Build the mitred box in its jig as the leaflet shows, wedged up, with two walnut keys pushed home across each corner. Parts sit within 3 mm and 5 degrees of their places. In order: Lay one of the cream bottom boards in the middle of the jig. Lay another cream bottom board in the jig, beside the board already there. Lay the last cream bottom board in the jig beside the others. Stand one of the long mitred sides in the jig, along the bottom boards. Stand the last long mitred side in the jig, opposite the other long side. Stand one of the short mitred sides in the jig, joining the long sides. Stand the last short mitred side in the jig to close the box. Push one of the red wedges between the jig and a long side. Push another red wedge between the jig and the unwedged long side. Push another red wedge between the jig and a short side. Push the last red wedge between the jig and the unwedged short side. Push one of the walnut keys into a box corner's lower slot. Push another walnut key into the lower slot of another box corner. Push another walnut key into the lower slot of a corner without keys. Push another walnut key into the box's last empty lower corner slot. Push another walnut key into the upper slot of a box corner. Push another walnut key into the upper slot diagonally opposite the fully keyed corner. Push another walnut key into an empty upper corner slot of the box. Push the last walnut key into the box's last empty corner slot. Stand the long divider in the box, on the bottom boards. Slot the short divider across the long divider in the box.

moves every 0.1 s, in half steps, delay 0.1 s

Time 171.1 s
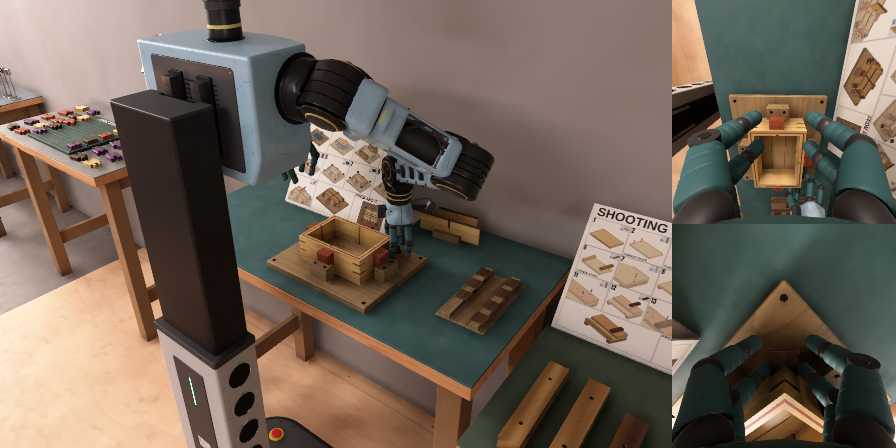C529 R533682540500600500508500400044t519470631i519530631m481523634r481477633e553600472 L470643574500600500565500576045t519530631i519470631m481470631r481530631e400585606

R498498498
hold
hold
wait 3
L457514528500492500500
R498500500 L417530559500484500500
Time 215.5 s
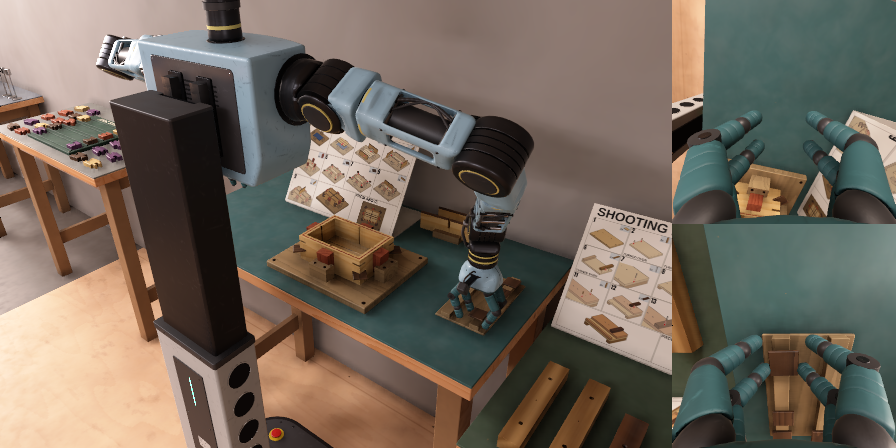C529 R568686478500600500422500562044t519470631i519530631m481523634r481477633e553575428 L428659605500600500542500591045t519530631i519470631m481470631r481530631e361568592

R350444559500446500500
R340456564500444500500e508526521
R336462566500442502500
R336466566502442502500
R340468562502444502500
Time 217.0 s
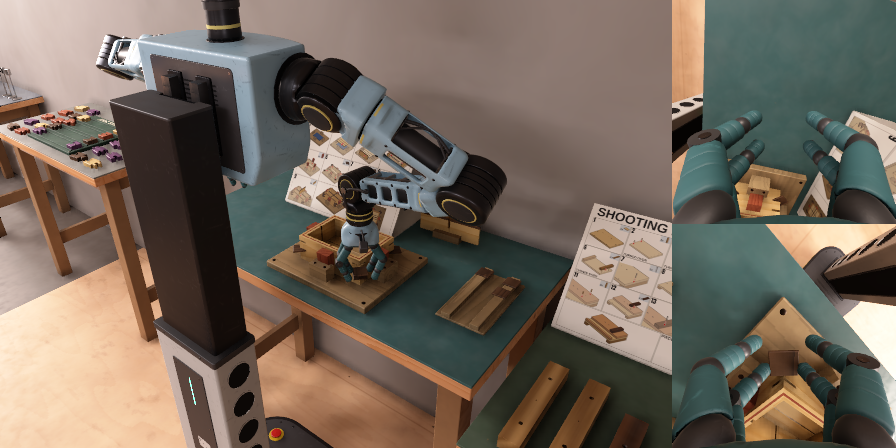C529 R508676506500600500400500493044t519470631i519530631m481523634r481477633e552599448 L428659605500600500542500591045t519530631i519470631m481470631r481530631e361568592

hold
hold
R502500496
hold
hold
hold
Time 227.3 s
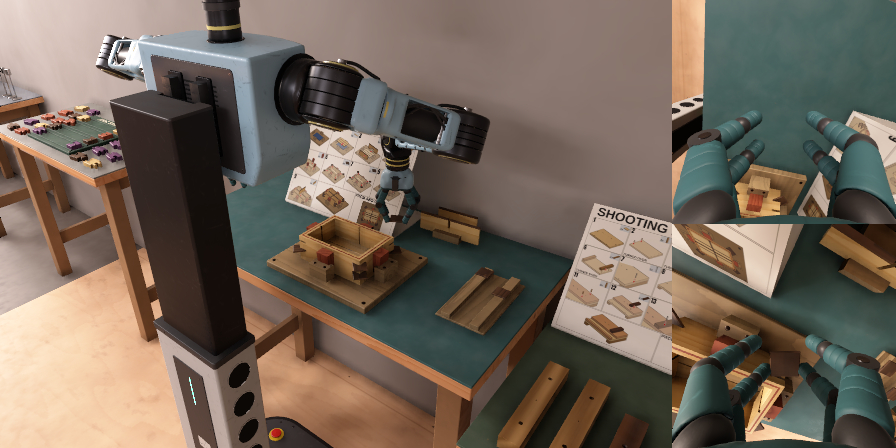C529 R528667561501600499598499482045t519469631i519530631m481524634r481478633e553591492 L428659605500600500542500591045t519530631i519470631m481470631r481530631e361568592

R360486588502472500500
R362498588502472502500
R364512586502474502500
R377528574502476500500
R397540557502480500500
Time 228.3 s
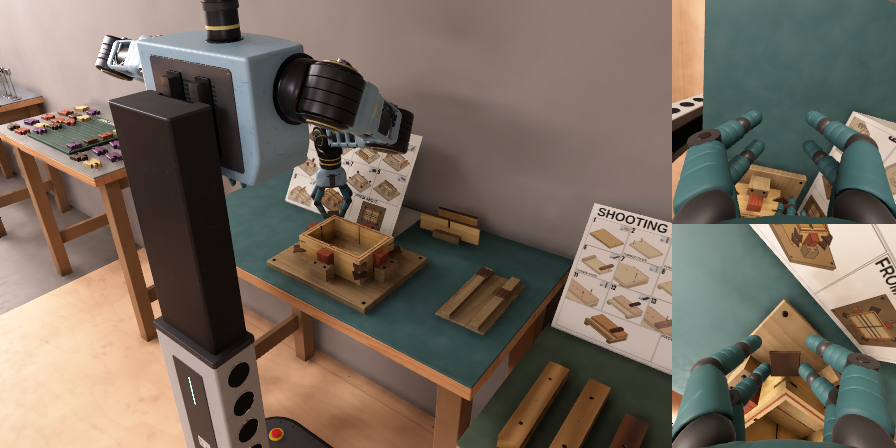C529 R492676581500600499600500508045t519469631i519530631m481524634r481478633e525596517 L428659605500600500542500591045t519530631i519470631m481470631r481530631e361568592

hold
hold
hold
hold
hold
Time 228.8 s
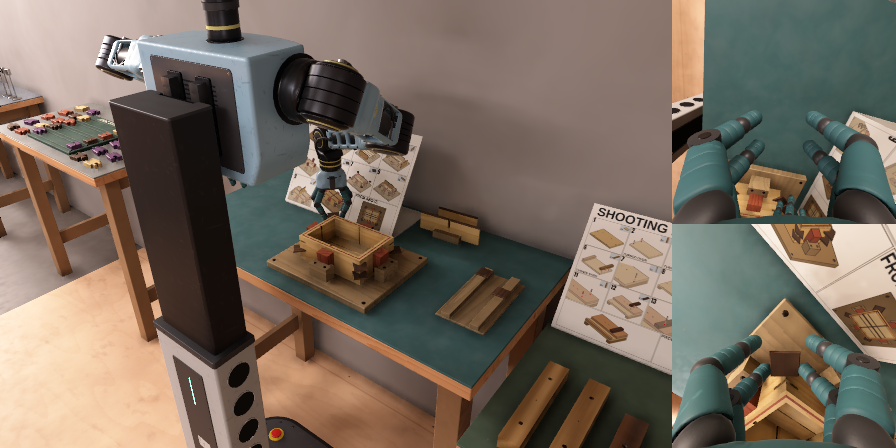C529 R491677581500600500600500508045t519469631i519530631m481524634r481478633e525597517 L427659605500600500542500591045t519530631i519470631m481470631r481530631e361568592

R505498494
R505498494
hold
hold
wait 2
R501498494
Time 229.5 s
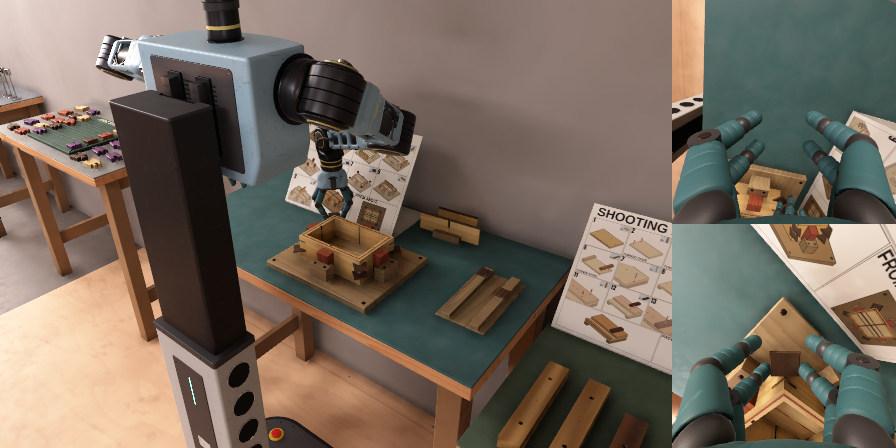C529 R492677581500600500600500508045t519469631i519530631m481524634r481478633e526597516 L428659605500600500542500591045t519530631i519470631m481470631r481530631e361568592

R501498490
R501498488
hold
R501500490
hold
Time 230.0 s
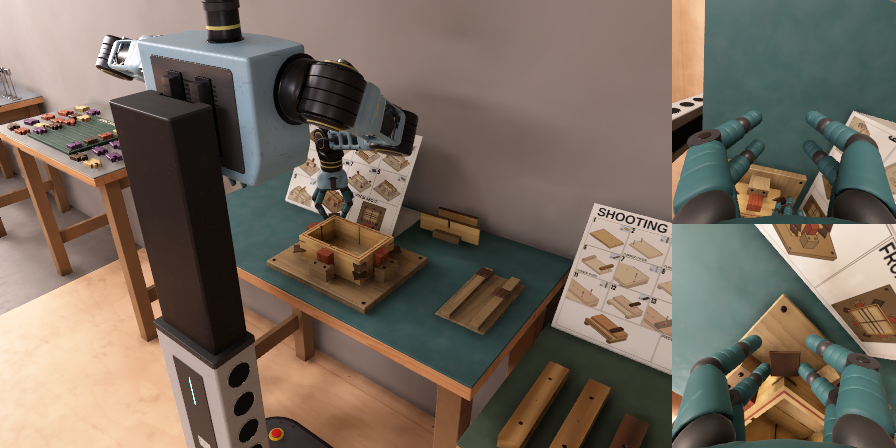C529 R492676580500600500600500508045t519469631i519530631m481524634r481478633e527597516 L428659605500600500542500591045t519530631i519470631m481470631r481530631e361568592

R501500490
R501498490
R501498490
R501498488
R501498486
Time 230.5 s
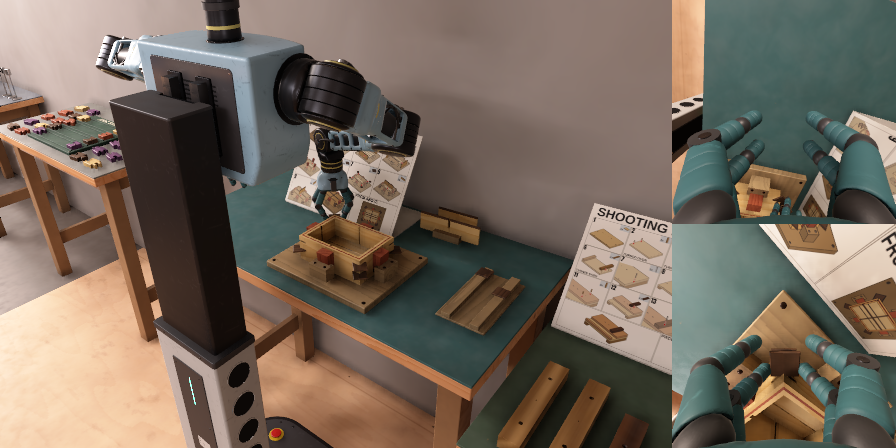C529 R492676578500600500600500508045t519469631i519530631m481524634r481478633e528597515 L428659605500600500542500591045t519530631i519470631m481470631r481530631e361568592

R501500484
R501500484
R501500486
R501498486
hold
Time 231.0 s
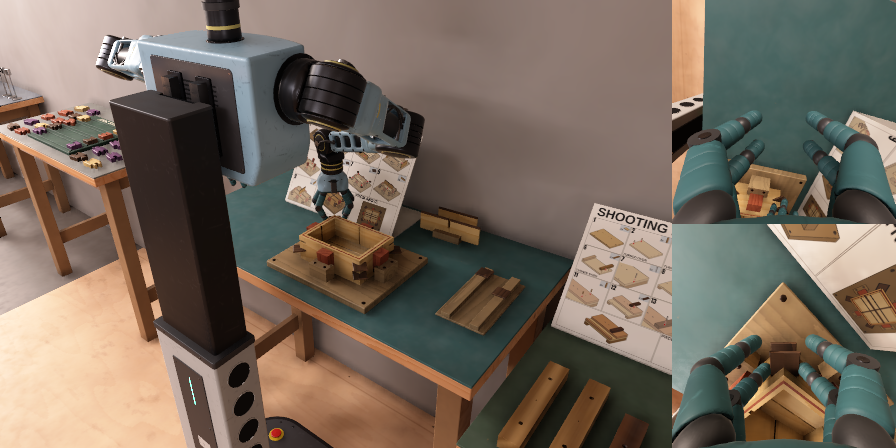C529 R493677576500600500600500508045t519469631i519530631m481524634r481478633e530597513 L428659605500600500542500591045t519530631i519470631m481470631r481530631e361568592

R501498492
hold
hold
Rm500492498r500508498
Rm500497499r500503499
R500498496t500499500i500501500m500501500r500499500
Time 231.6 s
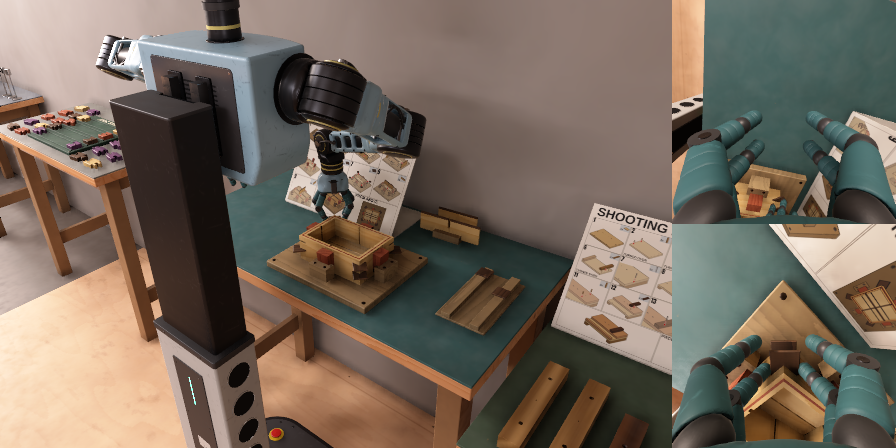C529 R493676575500600500600500508045t519469631i519530631m481524634r481478633e531597513 L428659605500600500542500591045t519530631i519470631m481470631r481530631e361568592

R500494498t500497500i500503500m500503500r500497500
R500484502m500504500r500496500
R502468504t500501500i500499500
R514436501500502500500m500507499r500492499
R531406493500508500500m500505498r500494498
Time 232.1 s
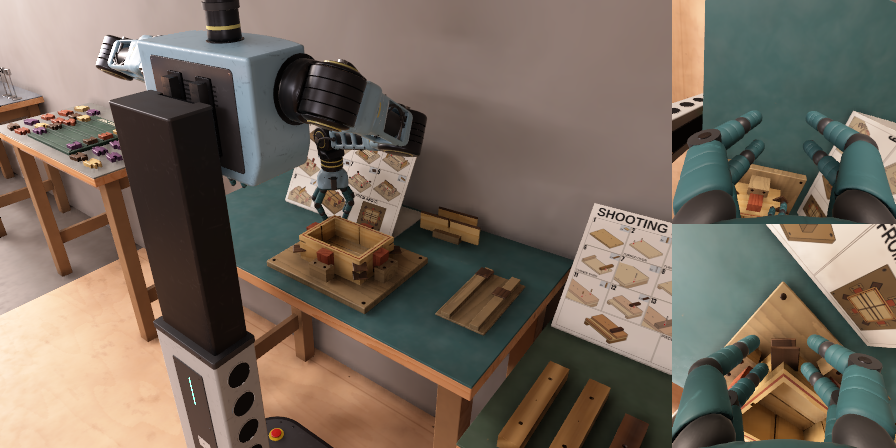C529 R493673576500600500600500508048t519468631i519532631m481528634r481473633e531596513 L428659605500600500542500591045t519530631i519470631m481470631r481530631e361568592

R565400472500516500500m500503498r500496498
R597412448500524500500t500501500m500500498r500500499
R621444430500530500500m500499499r500501499
R631476421498532500500
R638504418498532500500m500499500
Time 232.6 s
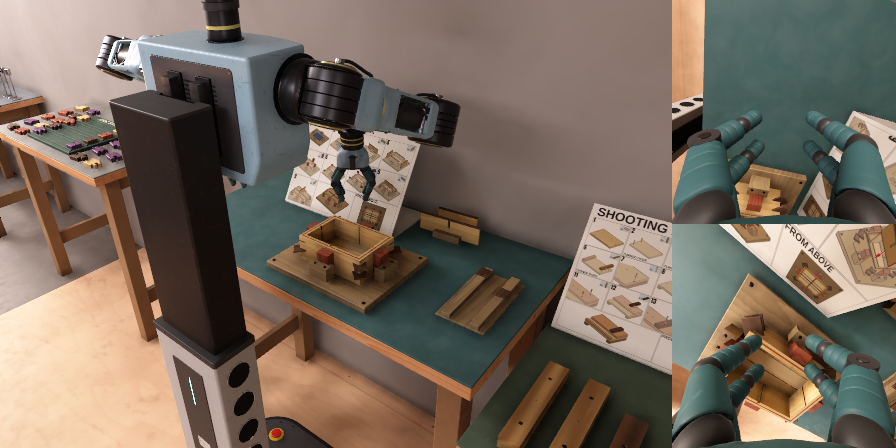C529 R512657567500600501600500492044t519470631i519530631m481531631r481470631e549588501 L428659605500600500542500591045t519530631i519470631m481470631r481530631e361568592

R640524418498532500500
R640536418498532500500
R640540418498534500500
R640540416498534500500
R640540416498532500500
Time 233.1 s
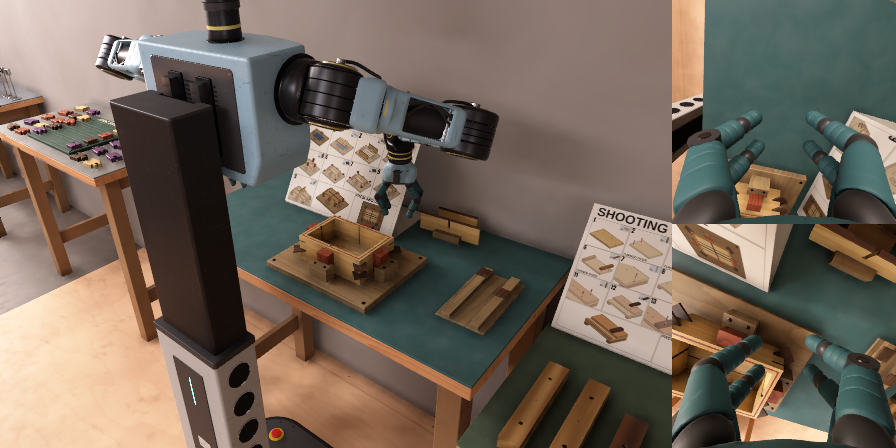C529 R538662552500600500596500471044t519470631i519530631m481530631r481470631e558587483 L428659605500600500542500591045t519530631i519470631m481470631r481530631e361568592

R640540416500532500500
R640540418500532498500
R640540418500532498500
R638542418500532498500
R633542421500532498500
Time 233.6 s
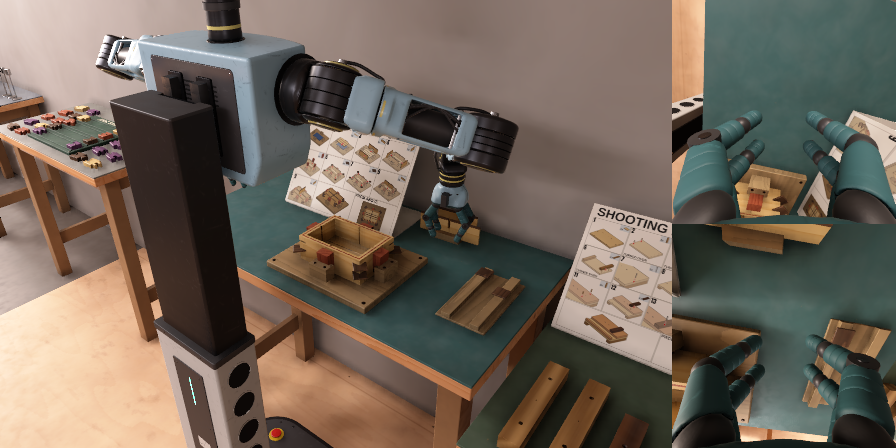C529 R570672534499600500585501448044t519470631i519530631m481530631r481470631e561585464 L428659605500600500542500591045t519530631i519470631m481470631r481530631e361568592

R623546426500530498500
R589556446500522498500
R555564465
R523550484
R506528495500502498500
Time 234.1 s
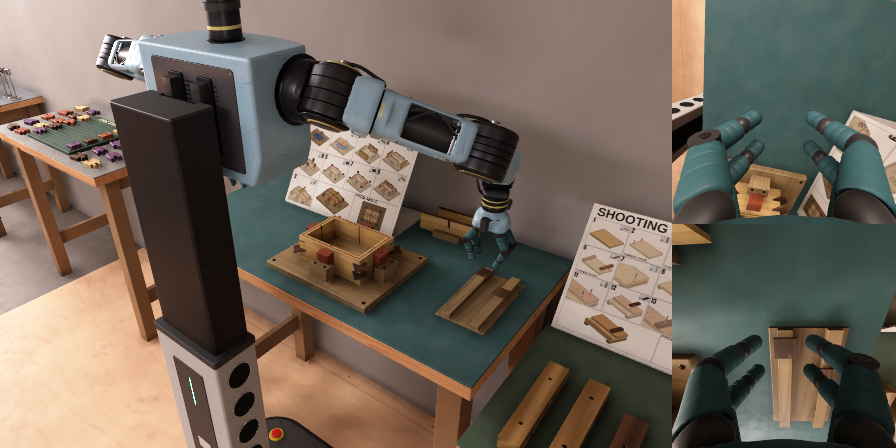C529 R587682524499600500577501436044t519470631i519530631m481530631r481470631e561588463 L428659605500600500542500591045t519530631i519470631m481470631r481530631e361568592

hold
hold
hold
hold
hold
R496500502
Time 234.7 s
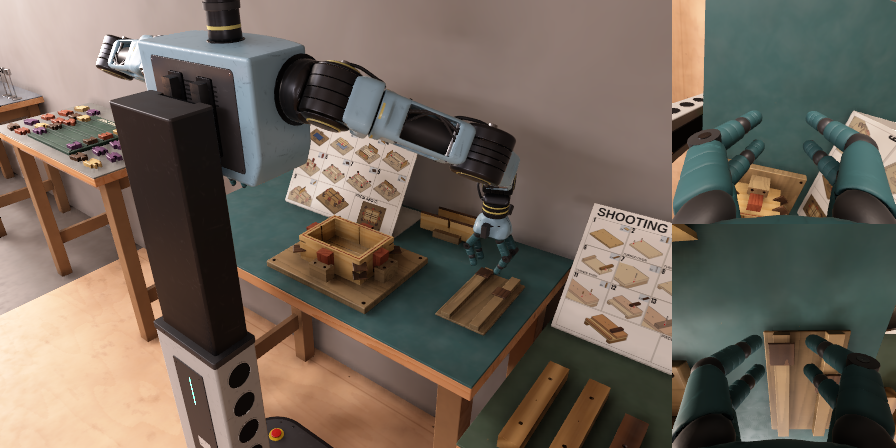C529 R588685524500600500577500436044t519470631i519530631m481530631r481470631e560590464 L428659605500600500542500591045t519530631i519470631m481470631r481530631e361568592

hold
R496500502
hold
hold
hold
R498512498
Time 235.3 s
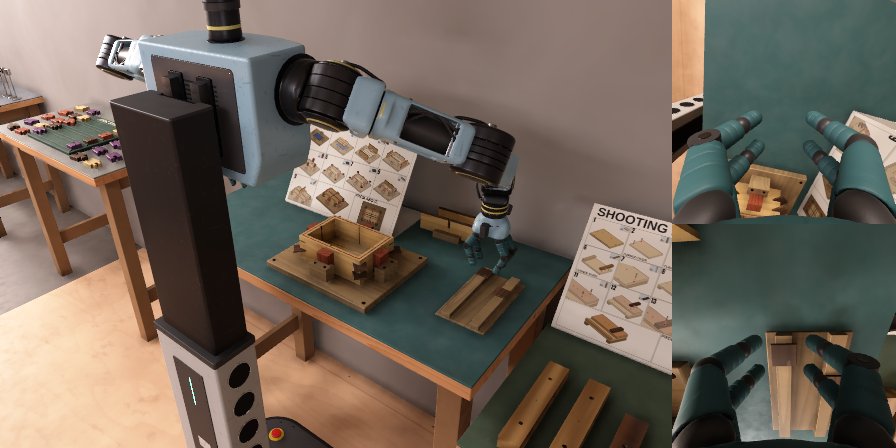C529 R587685524500600500577500436044t519470631i519530631m481530631r481470631e560590464 L428659605500600500542500591045t519530631i519470631m481470631r481530631e361568592

R498524500
R498530500
R498526498
R498518498
hold
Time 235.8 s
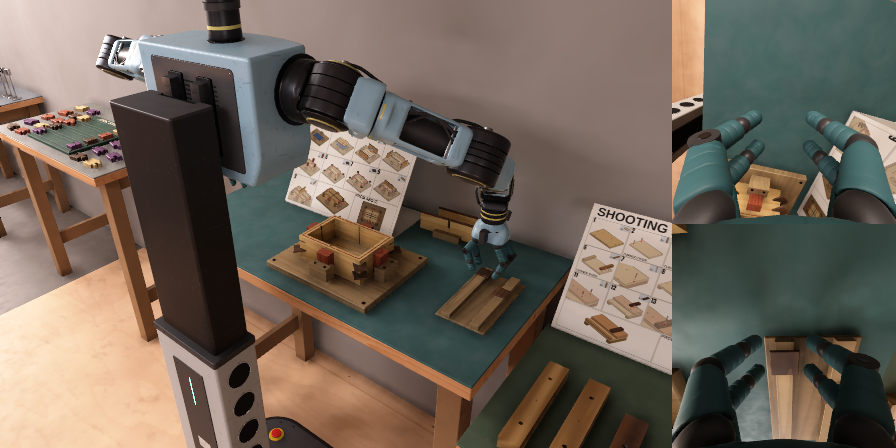C529 R587689524500600500577500436044t519470631i519530631m481530631r481470631e559592467 L428659605500600500542500591045t519530631i519470631m481470631r481530631e361568592

hold
hold
hold
Rm500492501r500507501
hold
Rm500491500r500508501
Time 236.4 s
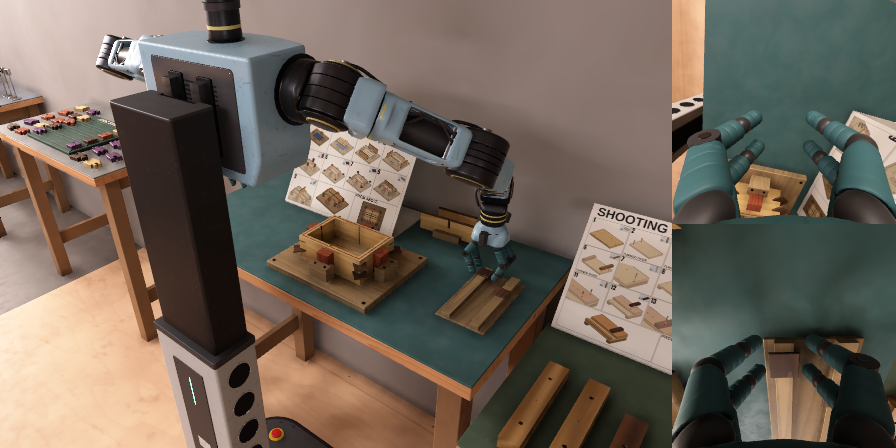C529 R587690524500600500577500436044t519470631i519530631m481527632r481473631e558593467 L428659605500600500542500591045t519530631i519470631m481470631r481530631e361568592

Rm500490499r500509500
Rm500490499r500509500
Rm500490499r500510499
Rr500510498
hold
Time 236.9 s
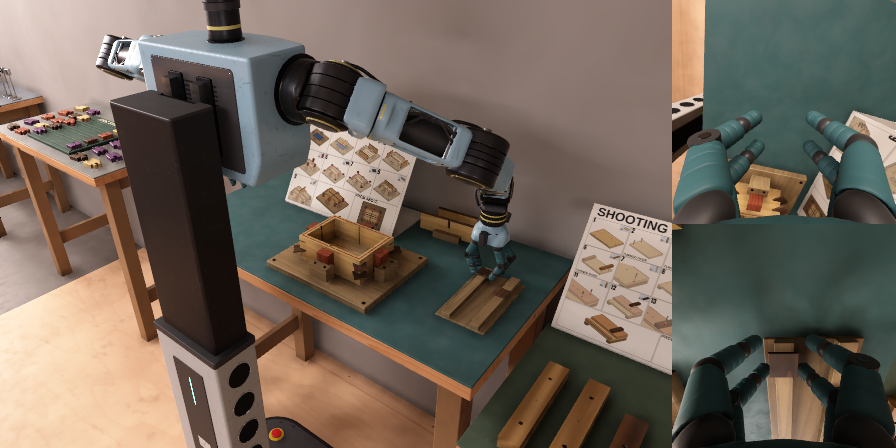C529 R587690524500600500577500436044t519470631i519530631m481523633r481477633e558593467 L428659605500600500542500591045t519530631i519470631m481470631r481530631e361568592

hold
R500496500
R500492500
R500484498
R492472499500504500500
R459448512500524500500
R417428529500546500500
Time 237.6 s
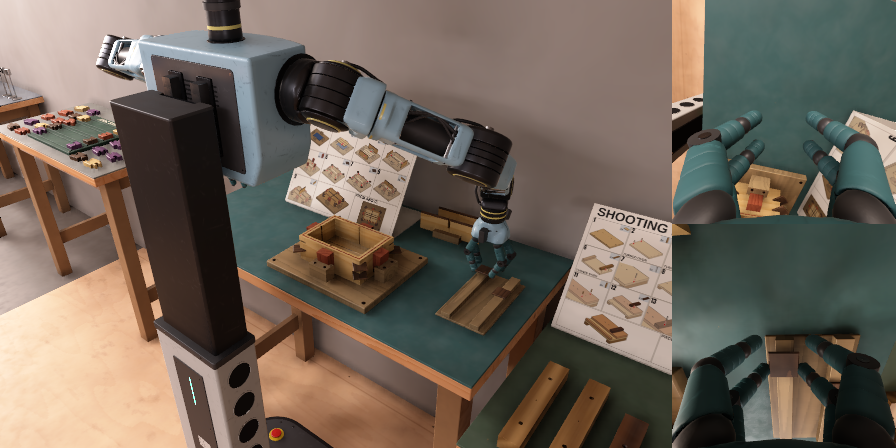C529 R586687524500600500576500435044t519470631i519530631m481523633r481477633e559591466 L428659605500600500542500591045t519530631i519470631m481470631r481530631e361568592

R380426544500564500500
R357438552500572500500
R348448557500576500500
R346456557500576502500
R357470552500570502500
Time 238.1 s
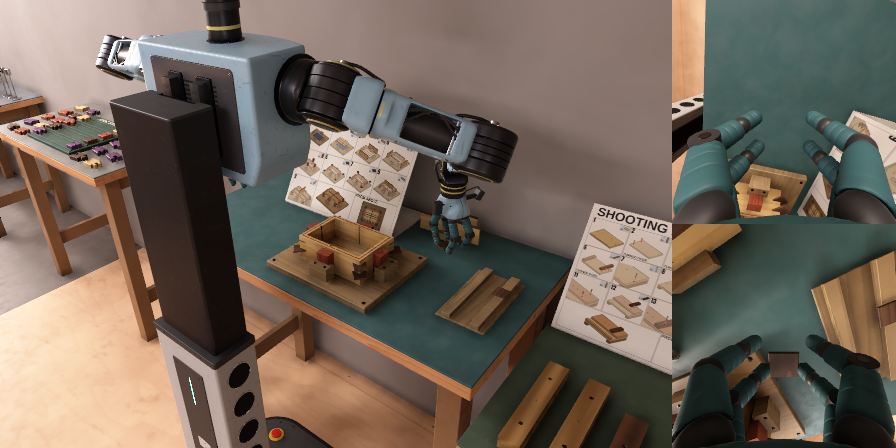C529 R561674534501600500539500408044t519470631i519530631m481523633r481477633e560588463 L428659605500600500542500591045t519530631i519470631m481470631r481530631e361568592

R376486543500558502500
R405514526500538502500
R433534510
R462532499
R482520496
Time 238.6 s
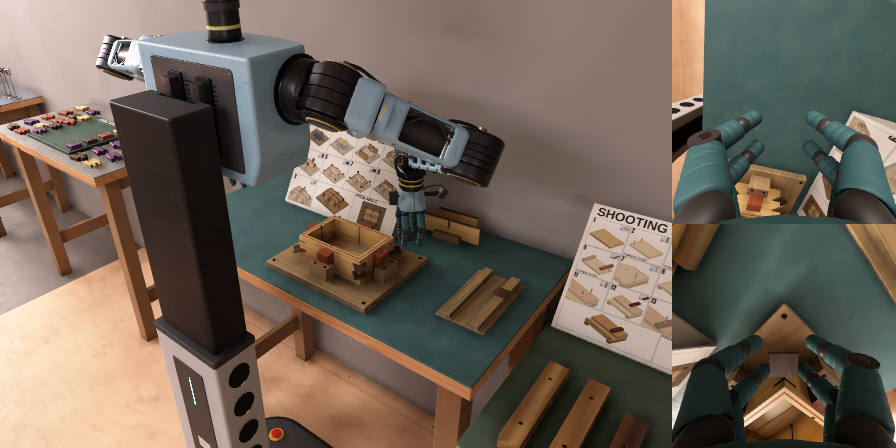C529 R540675541500600500508500400044t519470631i519530631m481523633r481477633e558594471 L428659605500600500542500591045t519530631i519470631m481470631r481530631e361568592

hold
hold
hold
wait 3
R502498496
hold
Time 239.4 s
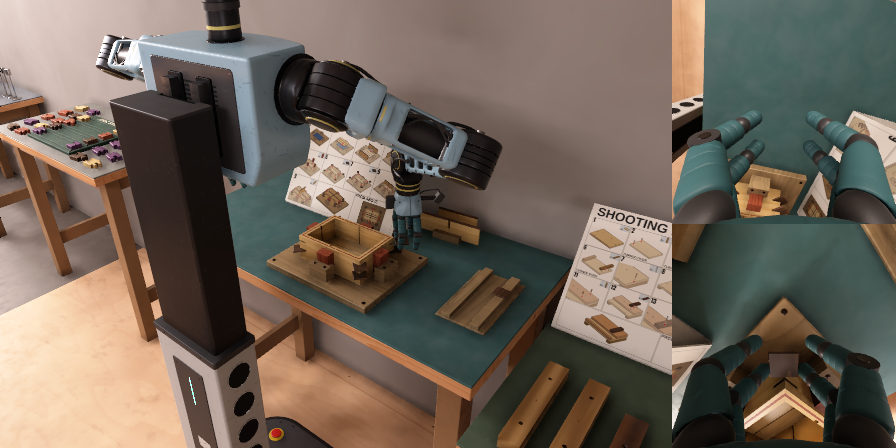C529 R538677541500600500508500400044t519470631i519530631m481523633r481477633e557595471 L428659605500600500542500591045t519530631i519470631m481470631r481530631e361568592

hold
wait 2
R496500498
R494500497
R492500495500500498500
R492500495
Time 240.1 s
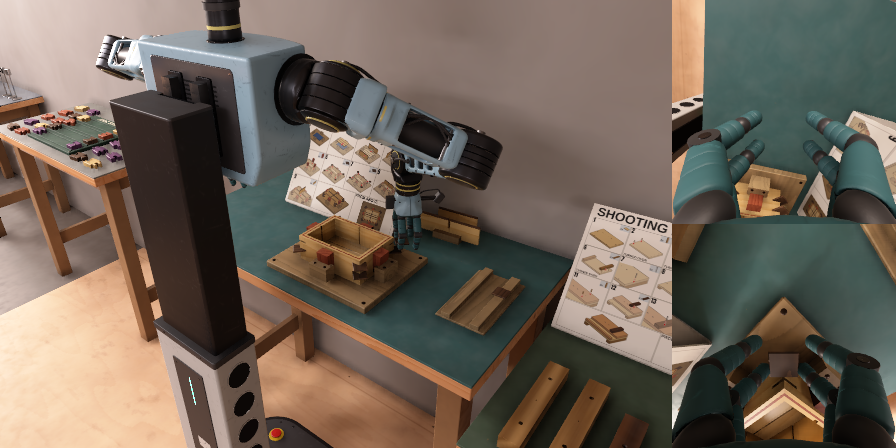C529 R538677541500600500508500400044t519470631i519530631m481523633r481477633e557595471 L428659605500600500542500591045t519530631i519470631m481470631r481530631e361568592

hold
R494500497
R494500497
R494500497
R492500497
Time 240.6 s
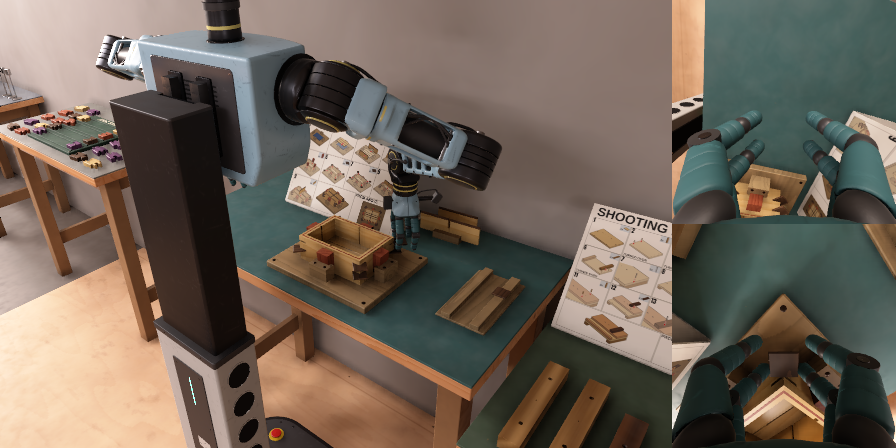C529 R537677541501600500508500400044t519470631i519530631m481523633r481477633e557595471 L428659605500600500542500591045t519530631i519470631m481470631r481530631e361568592

R492498497
R490498497
R488500497
R486500497
R486500495
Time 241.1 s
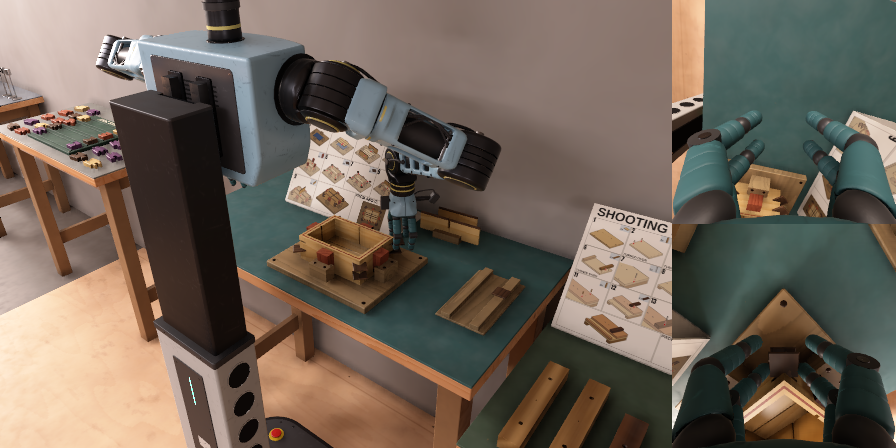C529 R535677540501600500508500400044t519470631i519530631m481523633r481477633e556596472 L428659605500600500542500591045t519530631i519470631m481470631r481530631e361568592

R488498495
R490500497
R494500497
R496500498
hold
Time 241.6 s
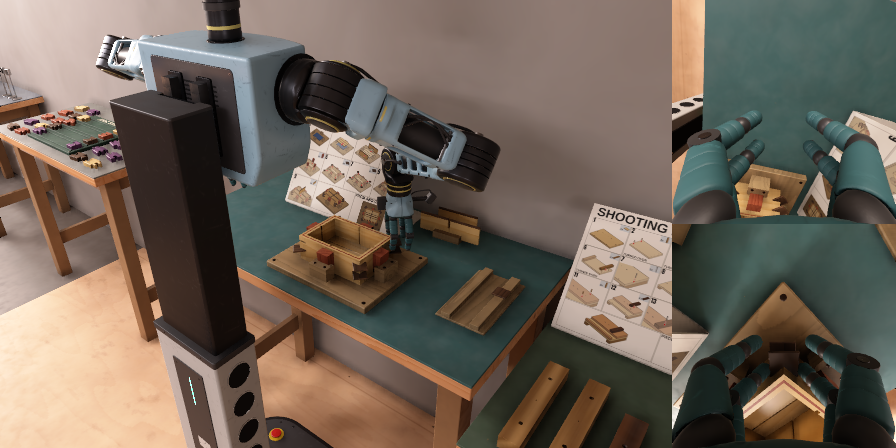C529 R533677540501600500508500400044t519470631i519530631m481523633r481477633e556596472 L428659605500600500542500591045t519530631i519470631m481470631r481530631e361568592

hold
Rm500495499r500505499
Rm500501500r500501500
R500498498t500498500i500502500m500502500r500498500
R502494498t500496500i500504500m500504500r500496500
R504484498t500499500i500501500
R508470497t500501500i500498500m500504499r500496499e510480497
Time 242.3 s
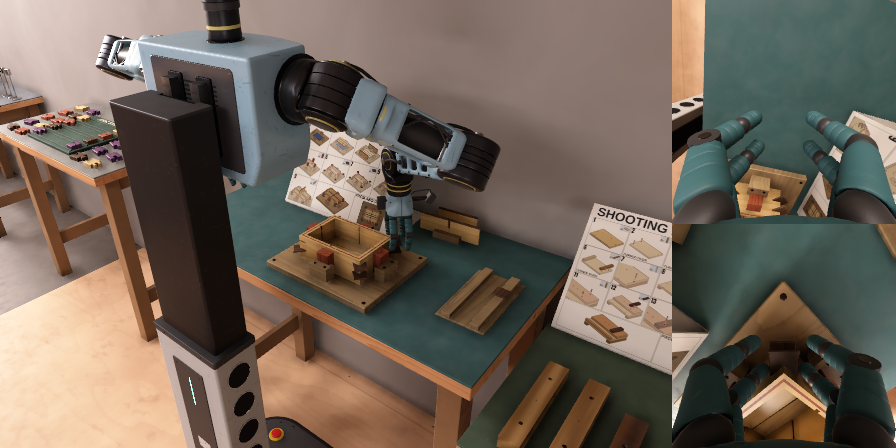C529 R533676540501600500508500400049t519467631i519532631m481526634r481474633e556596472 L428659605500600500542500591045t519530631i519470631m481470631r481530631e361568592

R523446490500496500500m500507498r500494498
R542430480500488500500t500502500i500498500m500505498r500496498
R574450456500474500500m500502499r500498499
R600484434500462502500
R619512420500454502500m500499499
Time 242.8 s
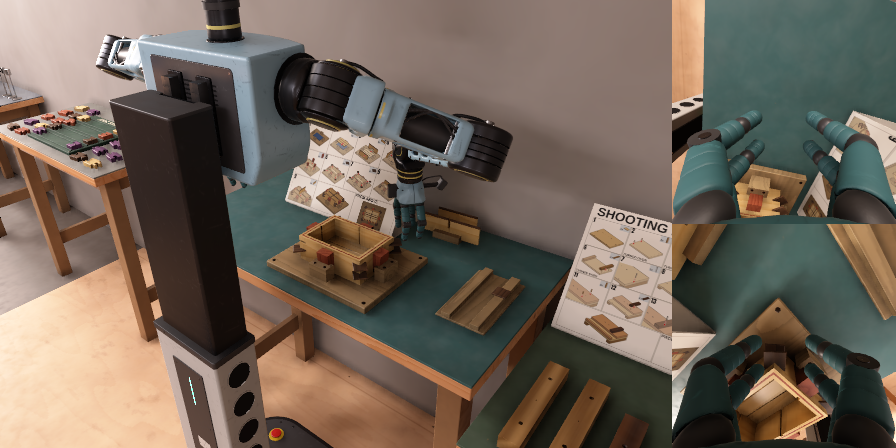C529 R544667535501600500520500402044t519470631i519530631m481531632r481469632e560588464 L428659605500600500542500591045t519530631i519470631m481470631r481530631e361568592

R628524415500450500500
R628528413500448500500r500501500
R628528411500446500500
R628528411500446500500
R628528413500448498500
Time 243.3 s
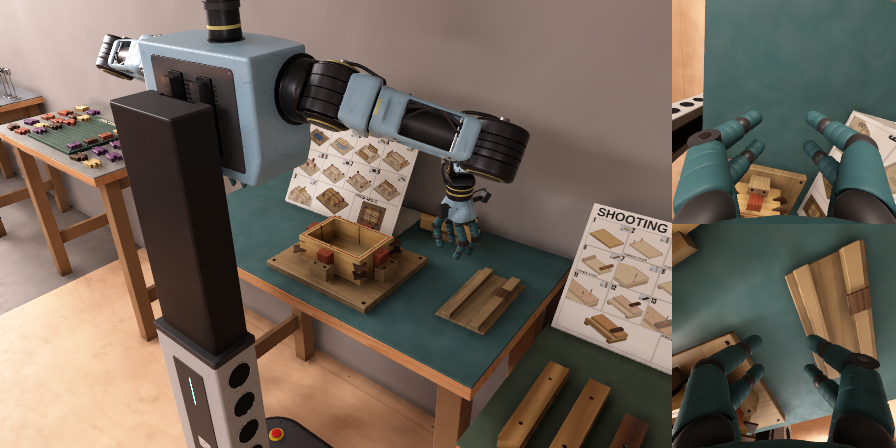C529 R568672519499600500551500414044t519470631i519530631m481530631r481470632e561583452 L428659605500600500542500591045t519530631i519470631m481470631r481530631e361568592

R622532416500450498500
R611536423500454498500
R581548443500466498500
R549558466500478498500
R519548484
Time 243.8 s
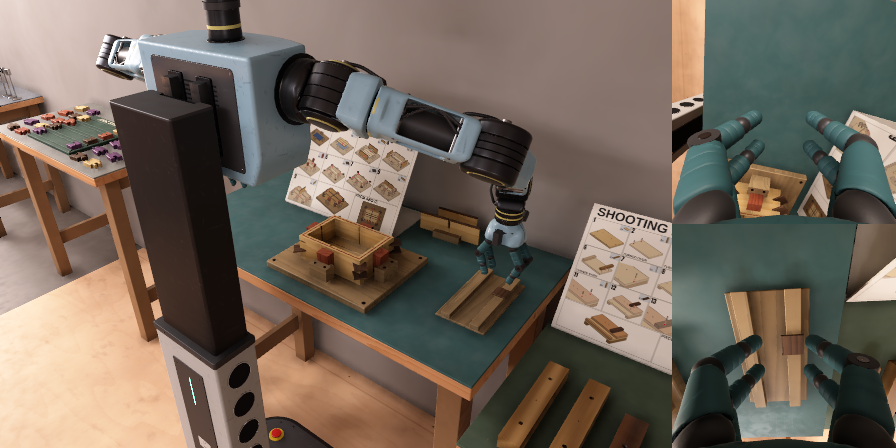C529 R590680504499600500575501434044t519470631i519530631m481530631r481470632e560582447 L428659605500600500542500591045t519530631i519470631m481470631r481530631e361568592

hold
hold
hold
hold
hold
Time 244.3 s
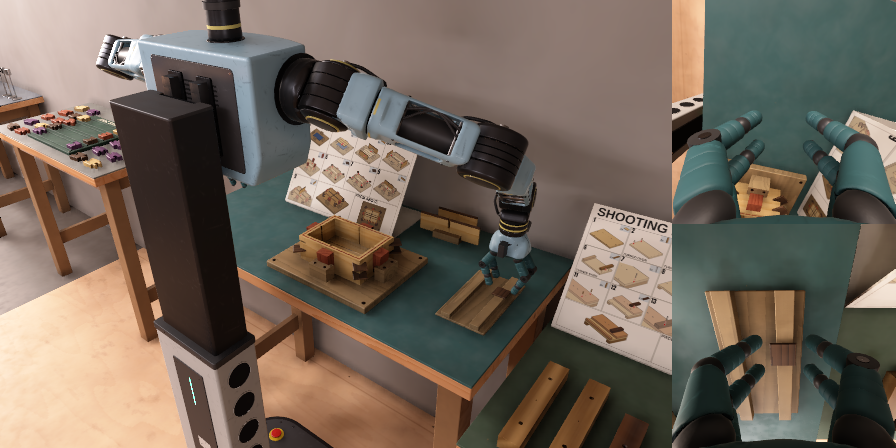C529 R592685503500600500577500436044t519470631i519530631m481530631r481470632e560585449 L428659605500600500542500591045t519530631i519470631m481470631r481530631e361568592

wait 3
R498498500
hold
R498500500
R498500500
hold
hold
R498512500
R498524500
R498530500
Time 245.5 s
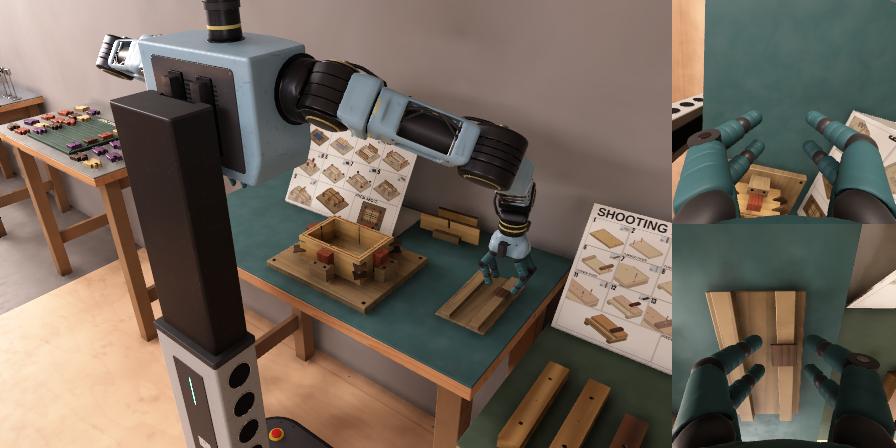C529 R592685503500600500577500436044t519470631i519530631m481530631r481470632e560585450 L428659605500600500542500591045t519530631i519470631m481470631r481530631e361568592

R500526498
R498518498
hold
hold
hold
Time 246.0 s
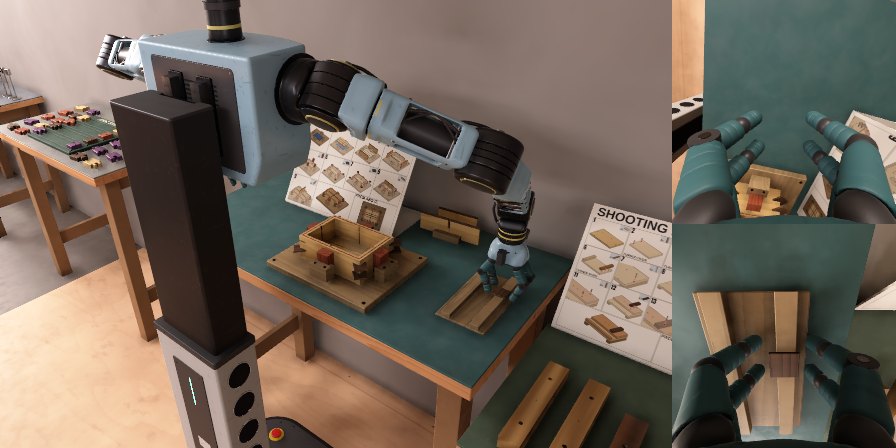C529 R592690503500600500577500436044t519470631i519530631m481530631r481470632e559588452 L428659605500600500542500591045t519530631i519470631m481470631r481530631e361568592

hold
Rm500493501r500509500
hold
Rm500493501r500509500
Rm500492500r500509500
Rm500491500r500509500
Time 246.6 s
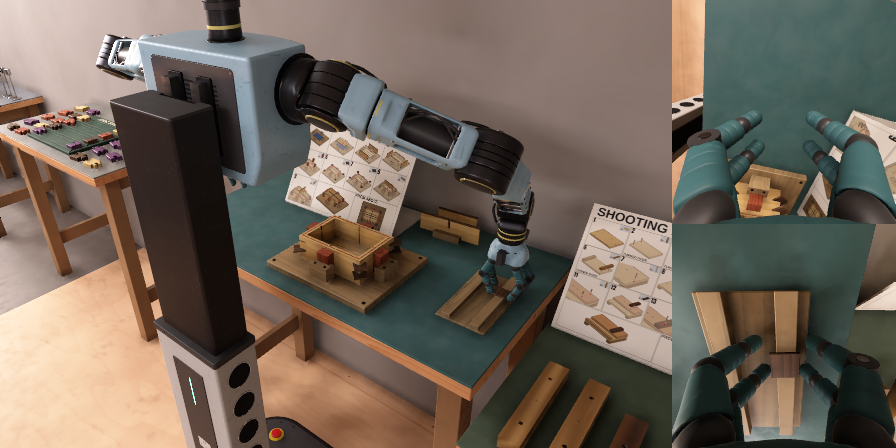C529 R592690503500600500577500436044t519470631i519530631m481525632r481478632e559588452 L428659605500600500542500591045t519530631i519470631m481470631r481530631e361568592

Rr500509499
Rm500490499r500510498
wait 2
R500498500
R500494500
R500484500
R492472501500496500500
R453454512500476500500
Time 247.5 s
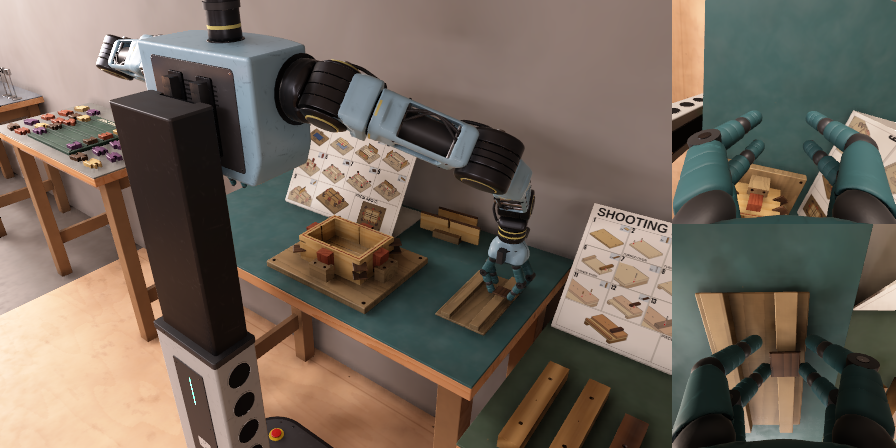C529 R592689504500600500577500436044t519470631i519530631m481524634r481478633e559588452 L428659605500600500542500591045t519530631i519470631m481470631r481530631e361568592

R409440526500454500500
R374432537500434500500e505464470
R358432542500426500500e504470478
R350442543500424502500e504482496
R348452545500424502500
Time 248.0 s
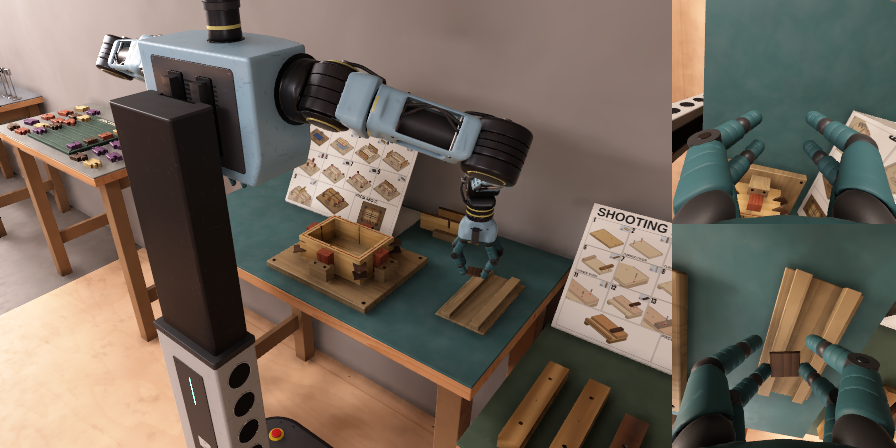C529 R572677510501600500595499468044t519470631i519530631m481524634r481478633e560581446 L428659605500600500542500591045t519530631i519470631m481470631r481530631e361568592

R343462547500422502500
R343468549500422502500
R341470548500422502500
R341472546500424502500
R341472546500424502500
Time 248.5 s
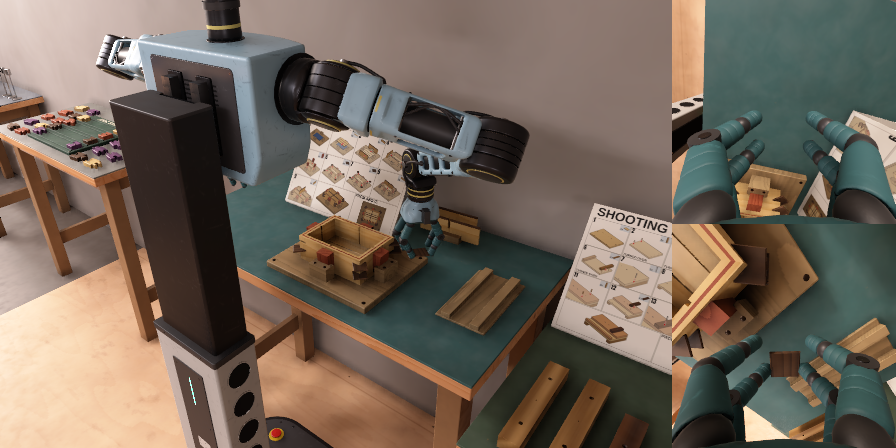C529 R540669520501600500597499523044t519470631i519530631m481524634r481478633e561583452 L428659605500600500542500591045t519530631i519470631m481470631r481530631e361568592

R341472546500424502500e493534606
R341470546500422502500e486532619
R343470547500422502500
R343470547500424502500
R344474545500424500500
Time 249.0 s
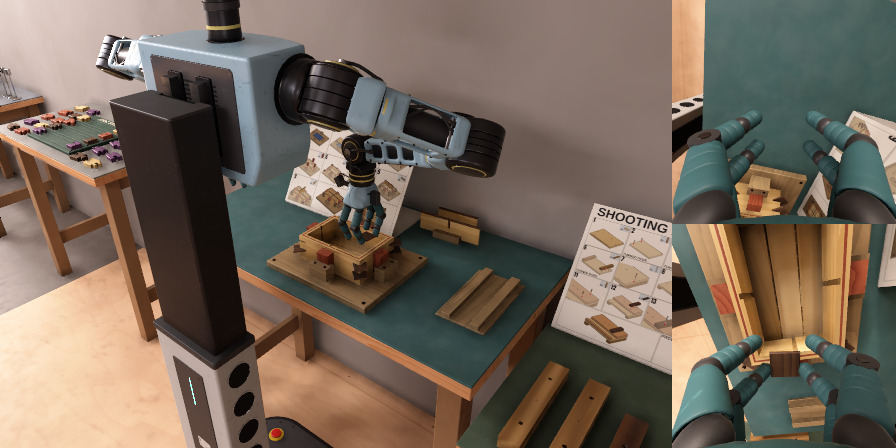C529 R507663530500600500571500570044t519470631i519530631m481524634r481478633e559590473 L428659605500600500542500591045t519530631i519470631m481470631r481530631e361568592

R344482545500424500500
R346496543500424500500
R348516543500424502500
R354536541502426502500
R370552537502432502500
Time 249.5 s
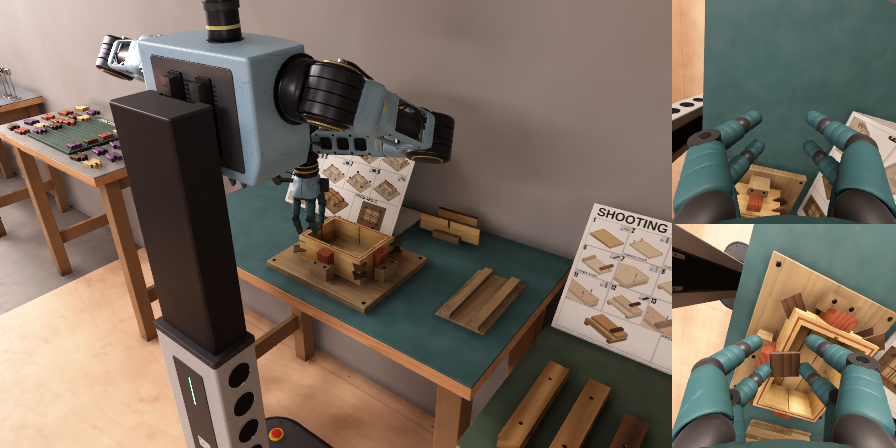C529 R475663540501600499524501597044t519470631i519530631m481524634r481478633e544596502 L427659605500600500542500591045t519530631i519470631m481470631r481530631e361568592

R397560531502444502500
R446562521502464502500
R489558511502480502500
R512542503
hold
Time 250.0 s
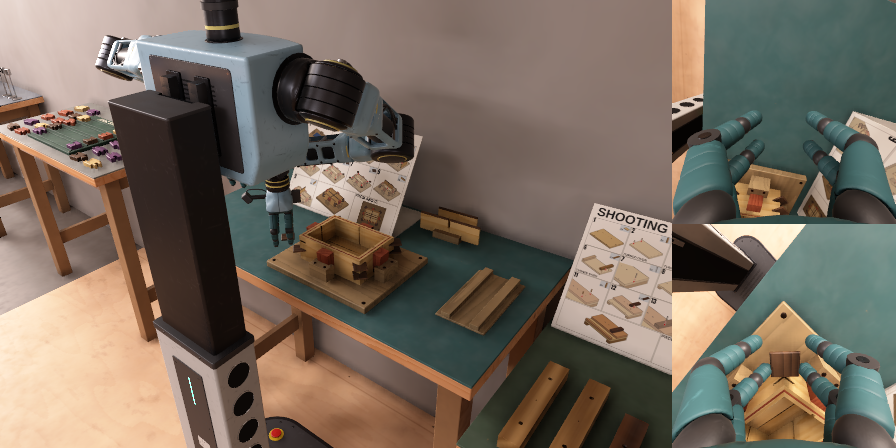C529 R460675546501600499493501600044t519470631i519530631m481524634r481478633e527600514 L427659605500600500542500591045t519530631i519470631m481470631r481530631e361568592

hold
hold
hold
R500500496
R502500496
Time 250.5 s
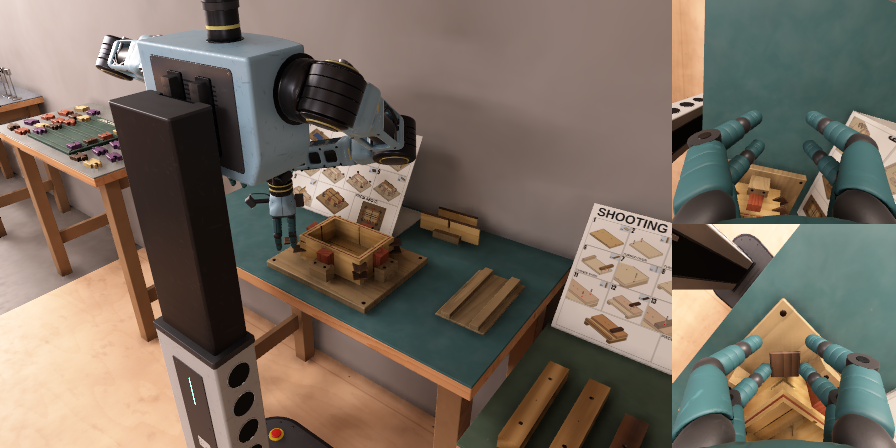C529 R461676546500600500492500600044t519470631i519530631m481524634r481478633e527600513 L427659605500600500542500591045t519530631i519470631m481470631r481530631e361568592

R504500496
R506500497502500502500
R508500497
R508500497
R506500499500500500500
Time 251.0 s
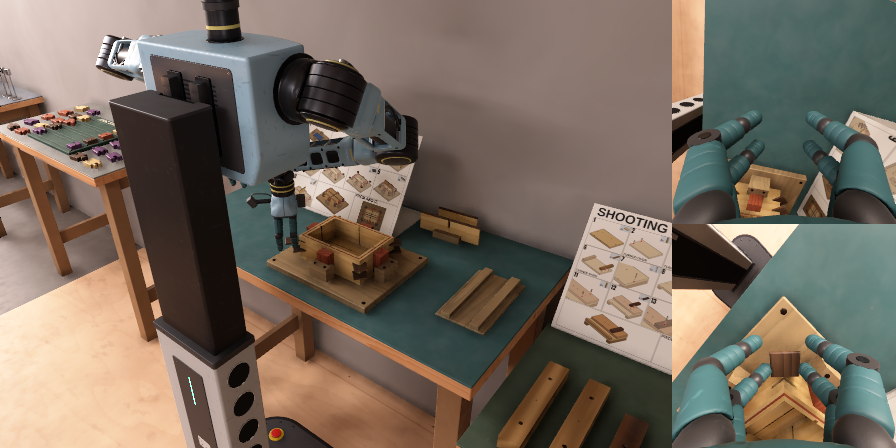C529 R462677546499600500492499600044t519470631i519530631m481524634r481478633e528600512 L428659605500600500542500591045t519530631i519470631m481470631r481530631e361568592

R506500499
R506498499
R506498499
R508498499
R510500497
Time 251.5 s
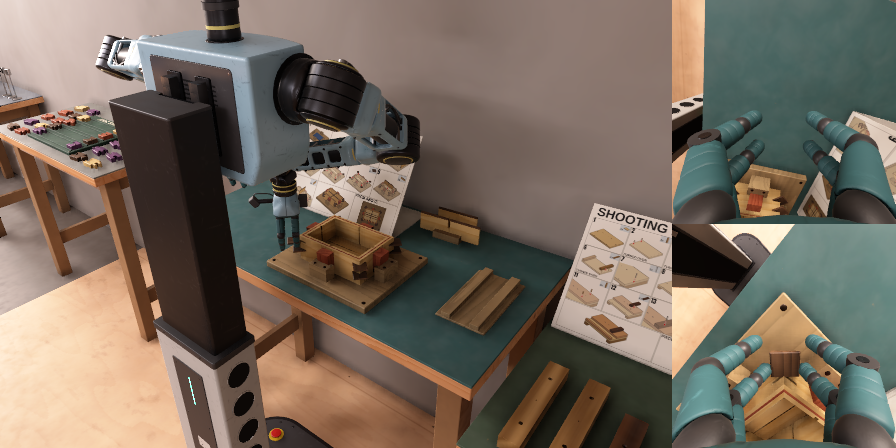C529 R464677546500600500492500600044t519470631i519530631m481524634r481478633e529600512 L427659605500600500542500591045t519530631i519470631m481470631r481530631e361568592

R512500497
R512500497
R512500499
R510500499
R510500499
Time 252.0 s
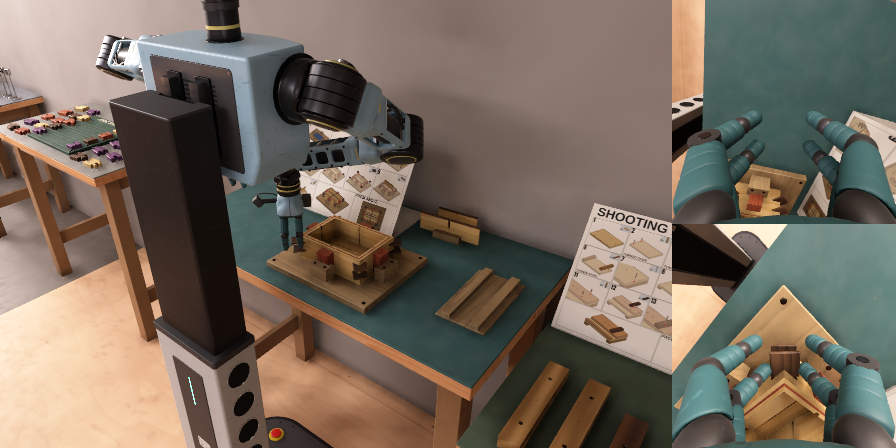C529 R466677546500600500492500600044t519470631i519530631m481524634r481478633e531599511 L428659605500600500542500591045t519530631i519470631m481470631r481530631e361568592

R508500497
hold
hold
hold
L502444496
L502390496
